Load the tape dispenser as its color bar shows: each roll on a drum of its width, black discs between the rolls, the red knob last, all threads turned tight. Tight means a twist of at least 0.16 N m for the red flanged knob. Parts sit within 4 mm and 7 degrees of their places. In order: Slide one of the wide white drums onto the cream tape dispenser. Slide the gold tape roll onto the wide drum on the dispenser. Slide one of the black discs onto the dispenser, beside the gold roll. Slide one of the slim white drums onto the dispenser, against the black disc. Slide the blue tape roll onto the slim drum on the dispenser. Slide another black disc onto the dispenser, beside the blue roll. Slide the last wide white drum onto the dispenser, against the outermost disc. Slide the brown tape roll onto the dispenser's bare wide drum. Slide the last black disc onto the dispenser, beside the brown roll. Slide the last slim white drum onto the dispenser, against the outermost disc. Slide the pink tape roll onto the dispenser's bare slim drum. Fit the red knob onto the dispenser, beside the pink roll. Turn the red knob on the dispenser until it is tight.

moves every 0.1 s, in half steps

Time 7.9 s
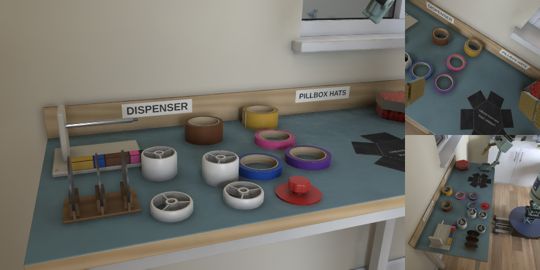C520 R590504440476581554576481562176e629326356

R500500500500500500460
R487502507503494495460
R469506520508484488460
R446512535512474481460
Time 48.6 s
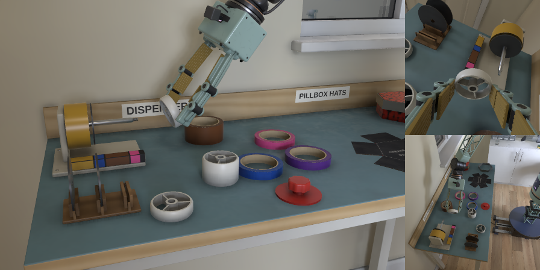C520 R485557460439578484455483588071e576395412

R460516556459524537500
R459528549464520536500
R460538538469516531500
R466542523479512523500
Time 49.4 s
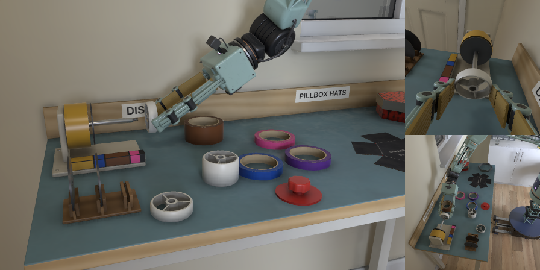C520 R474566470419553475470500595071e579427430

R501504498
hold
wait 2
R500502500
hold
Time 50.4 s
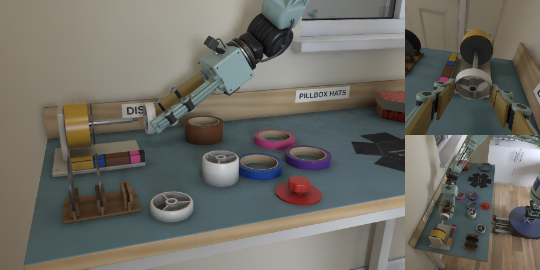C520 R472566470420554475470500595071e578427429

R466502487
R471500490
R475500492
R473500491
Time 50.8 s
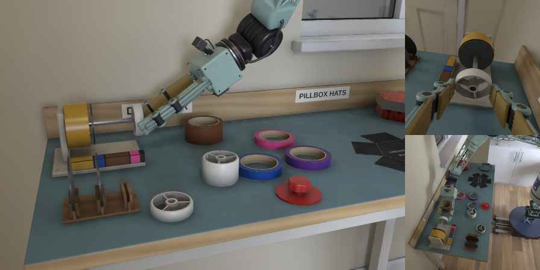C520 R465567467420554475470500596071e573428427

R465500489
R455500486
R444500483
R438500480
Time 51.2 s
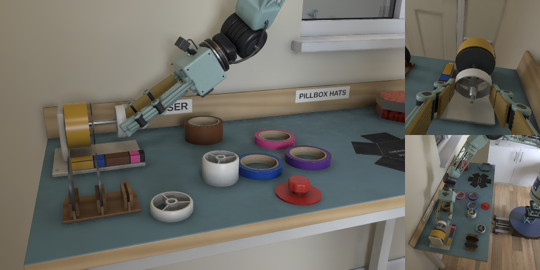C520 R455567464420555475470500595071e568430424

R437500479
R444500483
R457500487
R473500491
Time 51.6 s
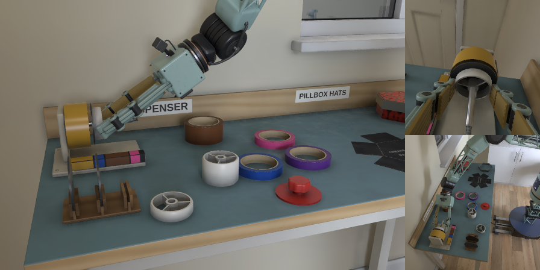C520 R443567461420555475470500595071e561433420

R489500495
hold
R500500500
hold
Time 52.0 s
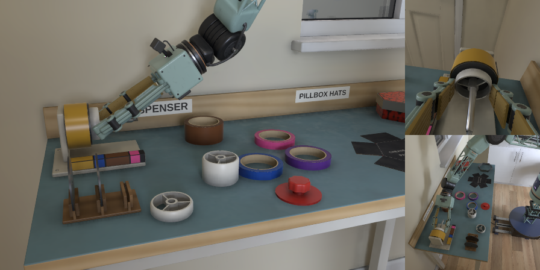C520 R443567460420554475471500596071e560433419

hold
hold
hold
R500498500
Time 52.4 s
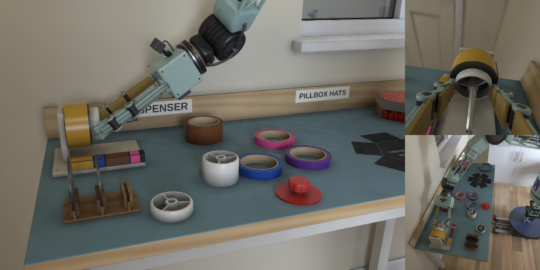C520 R443567460420554475471500596071e560433419

hold
hold
hold
R500500500500500500516
hold
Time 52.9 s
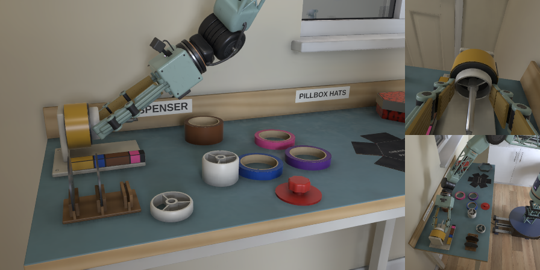C520 R443566460420554475471500596071e560433419

hold
hold
hold
hold
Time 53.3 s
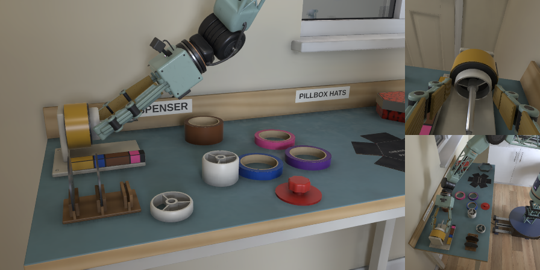C520 R443566460420554475471500596088e560433419

R504490502
R513472505
R529454504506502496529
R547446499516506490500
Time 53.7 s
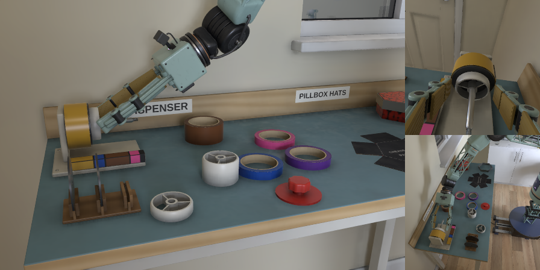C520 R446561461420555477472498596088e562426418

R559448490527508482500
R571466480533506474500
R577482472539502468500
R584492466541498463500
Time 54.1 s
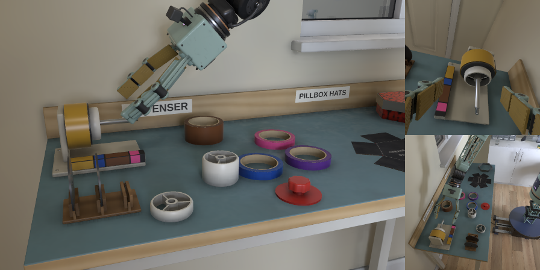C520 R461553457428569496475479595117e566399407

R589496462544494457500
R589500462541492454500
R589502462538490452500
R587502461537486449500
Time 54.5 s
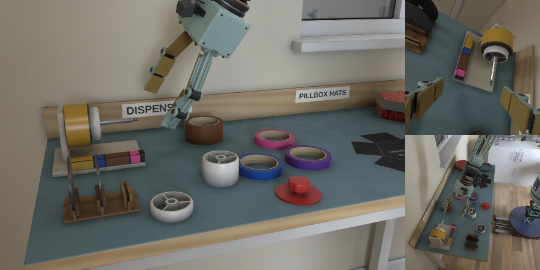C520 R480552450450585517461460583117e566380391

R585504460534486450500
R577504463531488453500
R574510464524488456500
R577514463521486454500
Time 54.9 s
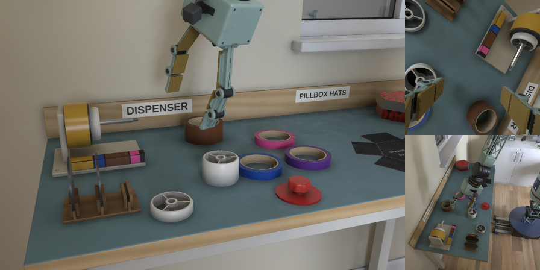C520 R495551444474591533440458569117e562372378

R584510462522484448500
R584504462522484444500
R580502466518484442500
R577508472513486444500
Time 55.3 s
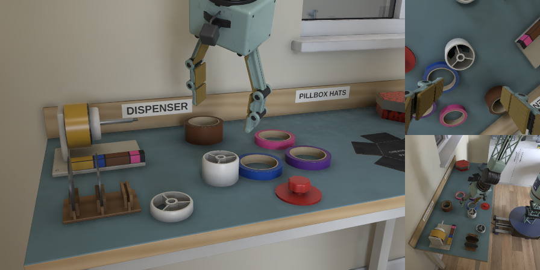C520 R512552436502590544419476554117e555371368

R573518476510490449500
R560528483506494458500
R537534494503498472500
R520528501501502485500
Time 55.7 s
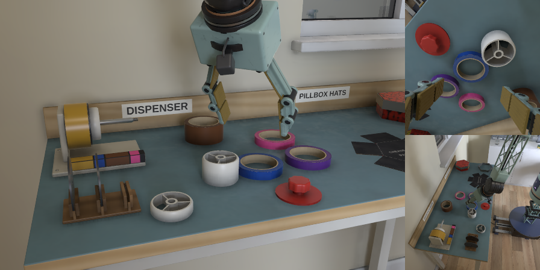C520 R525557432524584548412497548117e547378365

hold
R500504500
hold
hold
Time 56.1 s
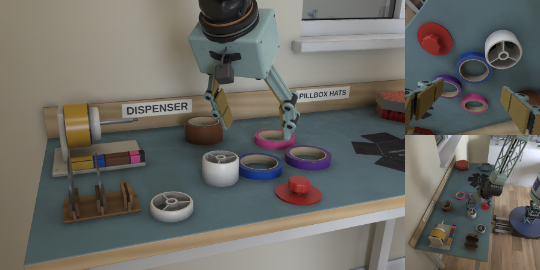C520 R526559432527583548413500549117e545381366

hold
R505516507
R510536516
R513556527
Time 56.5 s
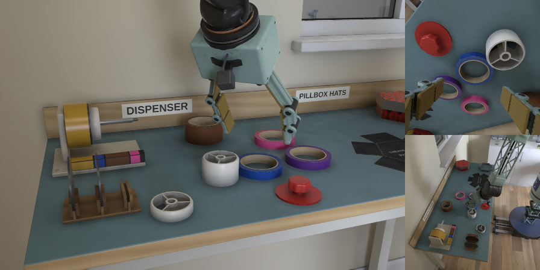C520 R527563434527583548413500549117e544384368

R514564530
R512564522
R507554513
R504540506502498501500
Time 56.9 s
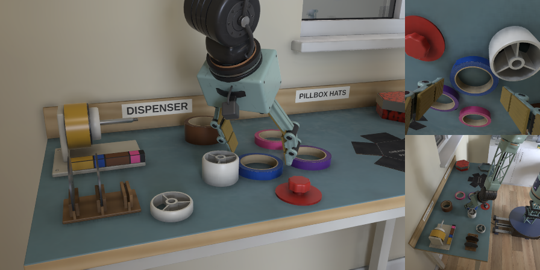C520 R529576439527583548413501549117e540395375

R503532504
R501516503
R500504500
hold
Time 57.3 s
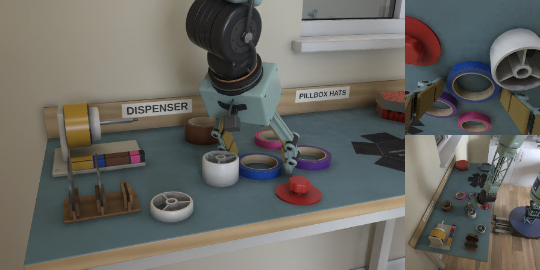C520 R530580439527583549413500548117e539398377

R500500500500500500473
hold
hold
hold
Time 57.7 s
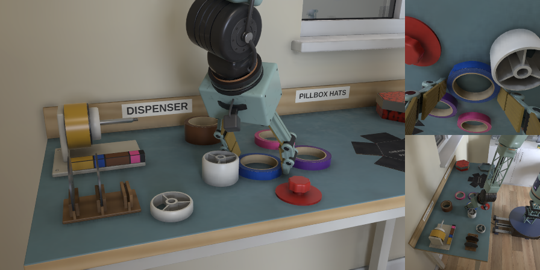C520 R530580439527583549413500548102e539398377

hold
hold
hold
hold
R500476500
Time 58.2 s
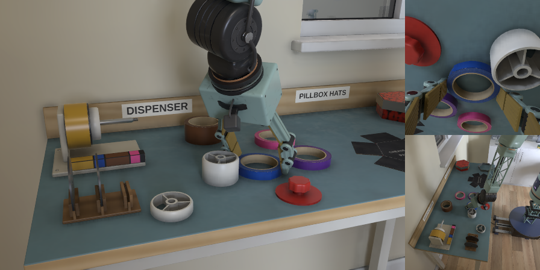C520 R530580439527583549413500548101e539398377

R497452501498500504500
R487430507495506518500
R478428518493514537500
R467440526486518549500
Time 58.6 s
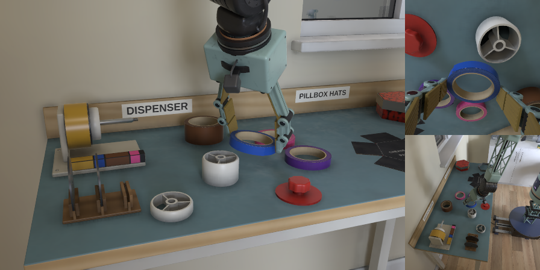C520 R526565442514588545417486554101e548384376

R455458531482520554500
R449476535480520553500
R448488536479518550500
R446496540476518551500
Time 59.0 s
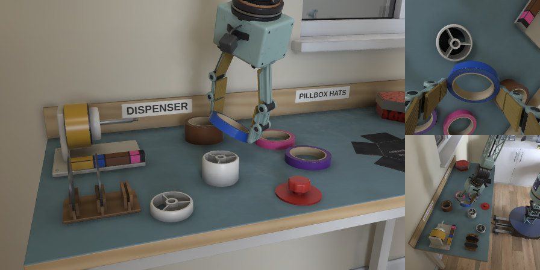C520 R516561449487594533436467569101e563376384

R440498543471518553500
R437496544469518552500
R438494547468514549500
R440498543466512545500
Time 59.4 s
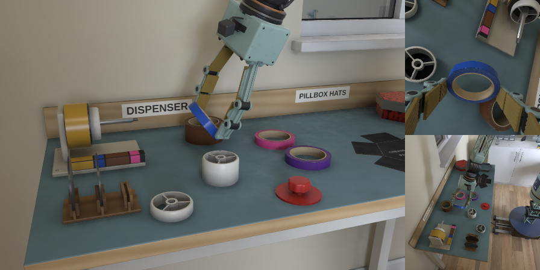C520 R503561458459590516459466584101e573381398

R434496547462512548500
R430502545458510548500
R426506545455508549500
R425510538454502546500
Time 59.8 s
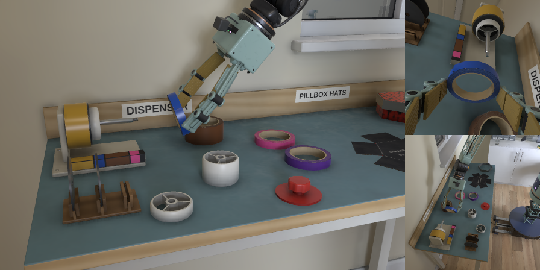C520 R490562466437578497472482594101e579397415

R427514528459498542500
R433518518466496536500
R445520506477496527500
R462518499491498518500
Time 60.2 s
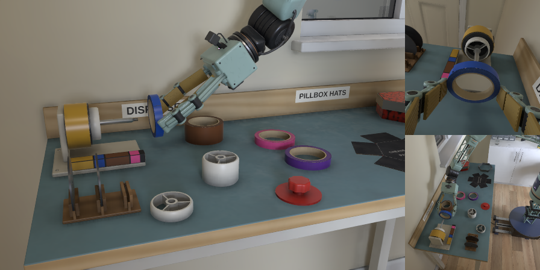C520 R475566470422558475470501595101e579423428

R481510497
R494504499
R498502499500500500500
hold
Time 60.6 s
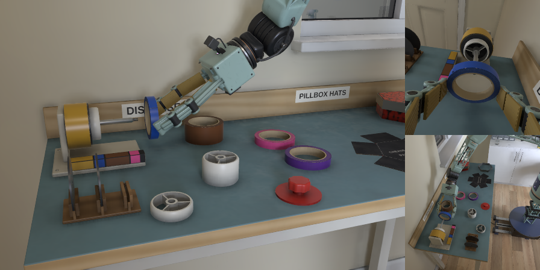C520 R473567470421556475470500595101e578426429

hold
R482500495
R461502489
R438502480
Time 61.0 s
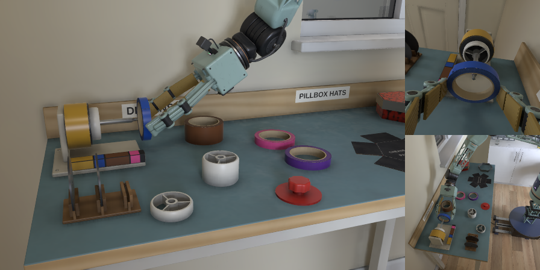C520 R467567468421556474469500595101e575428428

R427500476
R423498475
R427500476
R442498482
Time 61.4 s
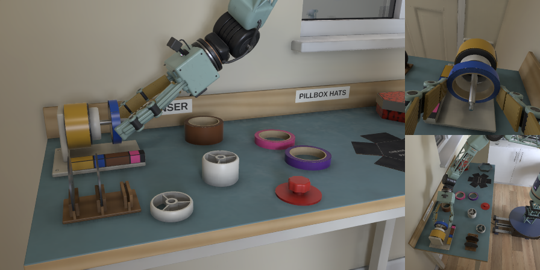C520 R451567463421556474469500595101e565431422

R457500487
R470498489
R473500491
R479500494
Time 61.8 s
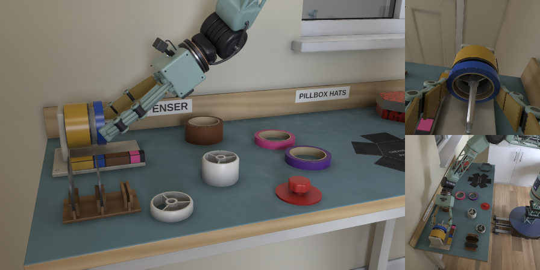C520 R444567461421556475470500595101e561433420

R480500495
R488498496
hold
hold
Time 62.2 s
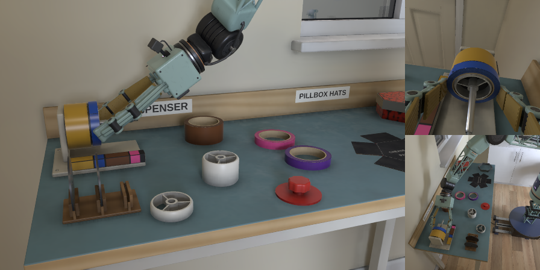C520 R442567460421556475470500595101e559433419

hold
R500500500500500500514
R500500500
hold
hold
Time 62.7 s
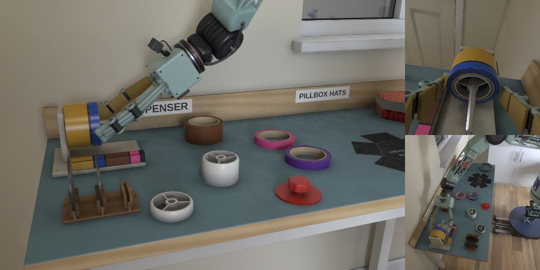C520 R442567460421556475470500595115e559433419

R502498501
R510480503
R519456503500502500495
R533434492502504496500
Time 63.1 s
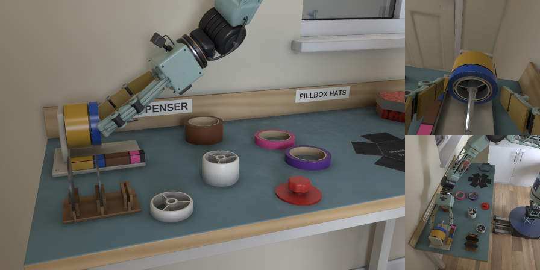C520 R444562461420555476471500596115e561428418

R544426475501504494500
R549434447501504489500
R549456422501502485500
R543480403502500483500
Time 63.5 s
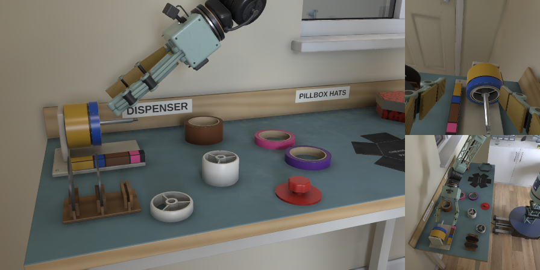C520 R455549450422560482476499597110e565405410

R540492395500498482500
R538498394500496482500
R538500394503494481500
R536504393503494481500
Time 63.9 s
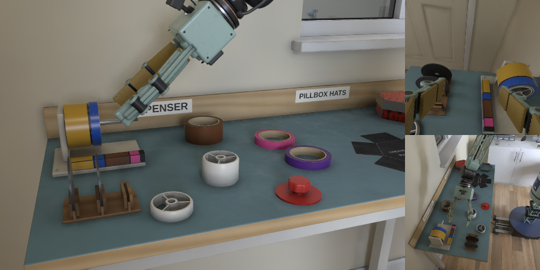C520 R463548428429569484477499597110e564388397

R534512394503492481500
R524528404502492483500
R513540421501492485500
R502544447499492488500
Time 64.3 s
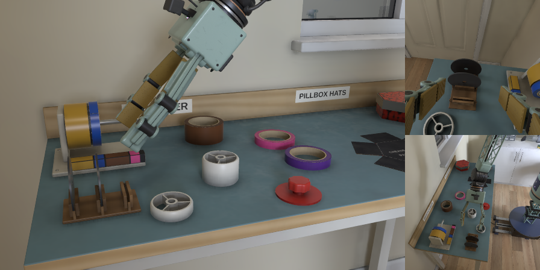C520 R468553408437576484473498596110e559382387

R495536475499494493500
R496522491
hold
R502500501498500499500
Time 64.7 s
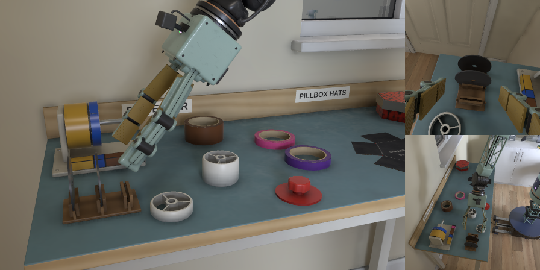C520 R468558404440578482471499596110e556385386

hold
hold
R488520496
R477540493500498500500
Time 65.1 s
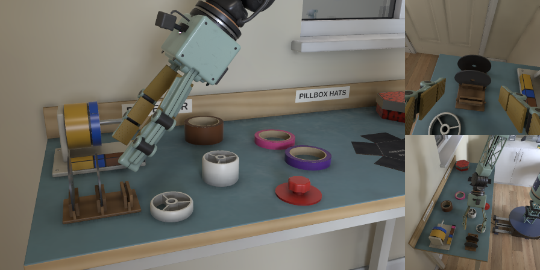C520 R467559404440578482471500596110e555387387

R469554491
R469550491
R471542490
R477532493
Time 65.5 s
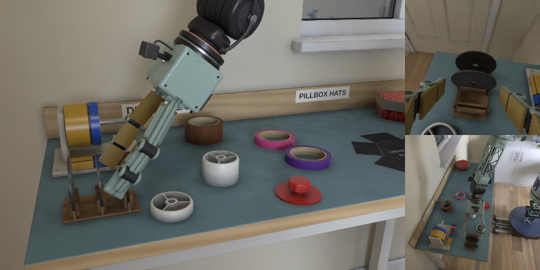C520 R461570402441578481470501595110e548397387

R488514496
hold
hold
R500500500500500500474
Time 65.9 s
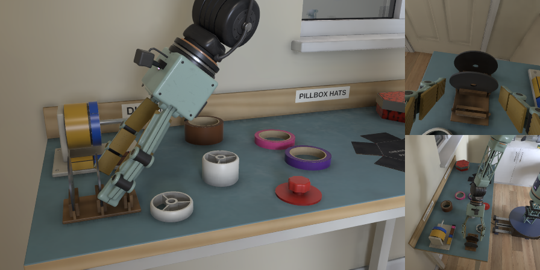C520 R459573402440578481470500595110e546399387

hold
hold
hold
hold
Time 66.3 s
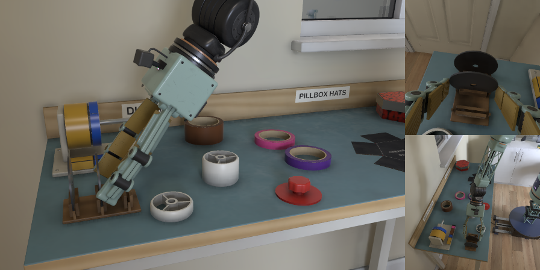C520 R458573402441578481470500595094e546399387

hold
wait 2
R500478500
R501452503
R504426509502498501500
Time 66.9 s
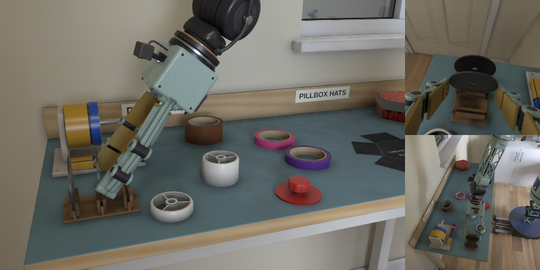C520 R459568402440578481470500596094e548395386

R504416522501500503500
R513436554498500504500
R521468582496500503500
R524496599494500504500
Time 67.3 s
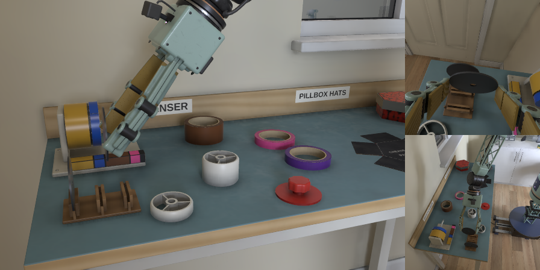C520 R462554412439577482471500596094e557387388

R525508605496502503500
R526514607499504502500
R526516603500504500500
R524514602
